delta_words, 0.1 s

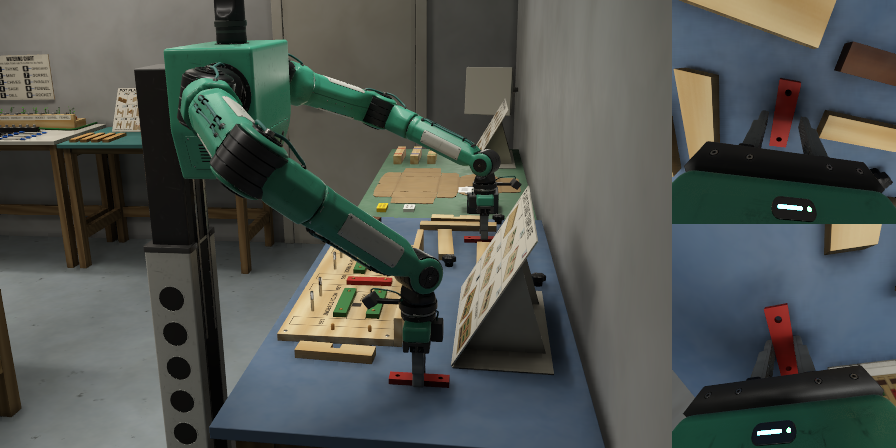R 132 667 1229, 1 100 0, 18 0 98, 28. L 413 653 2056, 0 100 -1, -14 -1 -99, 46. Base. Camera 681, -1 29 96, 100 3 0

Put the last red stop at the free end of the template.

R right 0 close 13 L down 12 away 1 B500500500
